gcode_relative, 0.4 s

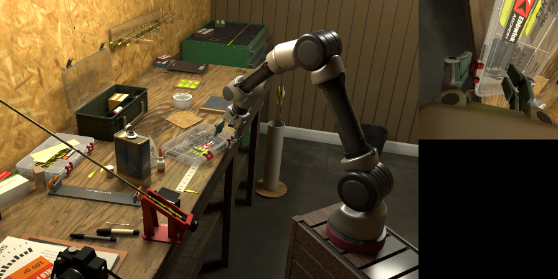R 391 -684 40, 16 -34 -92, 40 -83 38, 74. Camera 1215 691 852, -43 -78 -46, -88 47 2

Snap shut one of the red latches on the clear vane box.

G91 G1 X-0.7 Y1.4 Z4.9 A0.0 B0.0 C0.0 S83.7
